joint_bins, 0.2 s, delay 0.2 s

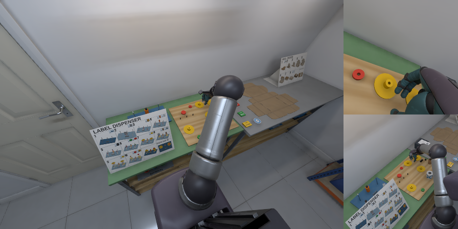R joints 44 51 2 74 33 24 -51, 584 -406 110, 1 0 -100, 94 -33 0, 28, tips 15 26 124, 24 68 125, 6 68 125, -10 40 66, -21 39 59. Torso joints 700. Base. Camera 15 122 764, 62 -25 -75, -37 -93 0

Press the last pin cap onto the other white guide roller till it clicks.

128 142 109 106 131 134 148 72 128 128 128 128 128 128 128 128 128 128 128 128 128 128 128 128 128 128 128
